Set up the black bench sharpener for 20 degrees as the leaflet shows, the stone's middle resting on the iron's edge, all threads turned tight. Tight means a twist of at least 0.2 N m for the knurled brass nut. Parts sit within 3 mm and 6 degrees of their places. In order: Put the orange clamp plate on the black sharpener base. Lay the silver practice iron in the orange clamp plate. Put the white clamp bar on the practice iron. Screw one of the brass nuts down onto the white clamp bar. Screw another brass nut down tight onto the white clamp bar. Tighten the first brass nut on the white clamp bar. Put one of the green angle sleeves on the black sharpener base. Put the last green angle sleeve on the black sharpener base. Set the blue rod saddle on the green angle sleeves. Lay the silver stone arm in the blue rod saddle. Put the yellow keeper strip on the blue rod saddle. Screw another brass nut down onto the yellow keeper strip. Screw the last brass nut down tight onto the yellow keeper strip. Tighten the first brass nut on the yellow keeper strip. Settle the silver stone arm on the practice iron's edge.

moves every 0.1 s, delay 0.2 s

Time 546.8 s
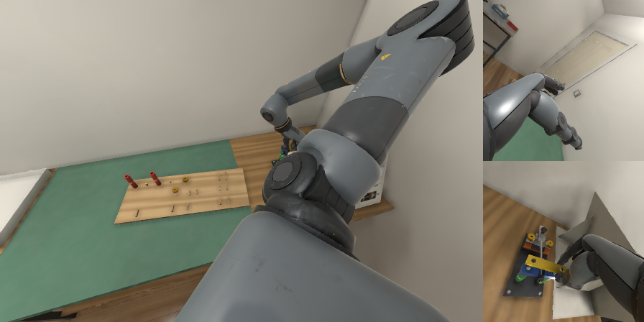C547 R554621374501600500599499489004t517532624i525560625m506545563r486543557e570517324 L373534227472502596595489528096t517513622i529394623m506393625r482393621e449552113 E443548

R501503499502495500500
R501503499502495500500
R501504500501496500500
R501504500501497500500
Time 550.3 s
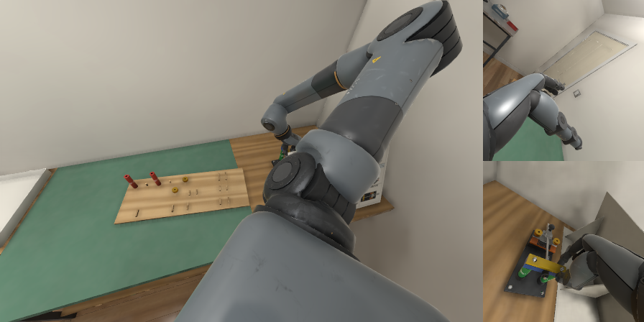C547 R555628374501600500600499500003t517533623i525560625m506545563r486543557e569519326 L373534227472502596595489528096t517513622i529394623m506393625r482393621e449552113 E443548

Rt504518495i498482493
Rt502509498i499491497
Rt500499500i500501500
hold
Rt500499500i500501500
Rt500498500i500502500
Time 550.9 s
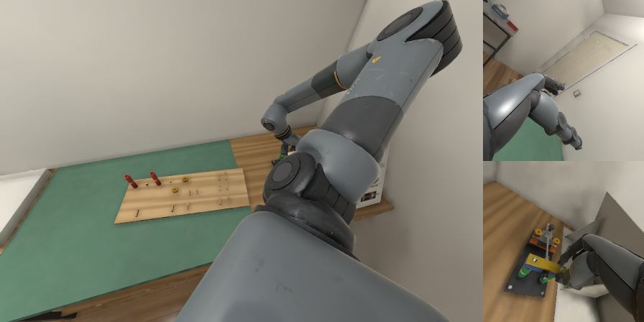C547 R555628374501600500600499500005t516532624i525561625m506545563r486543557e569519326 L373534227472502596595489528096t517513622i529394623m506393625r482393621e449552113 E443548

Rt500497500i500503500
Rt501491500i501509500m500499505r500498504
Rt501490500i501510500m500500506r500499505
Rm500500506r500499505
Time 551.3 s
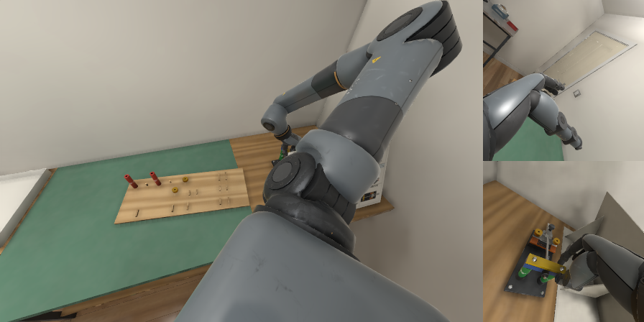C547 R555628374501600500600499500009t516529624i525563625m506545563r486543557e569519326 L373534227472502596595489528096t517513622i529394623m506393625r482393621e449552113 E443548

Rm500500506r500499505
Rm500500505r500499505
Rm500499504r500499504
hold
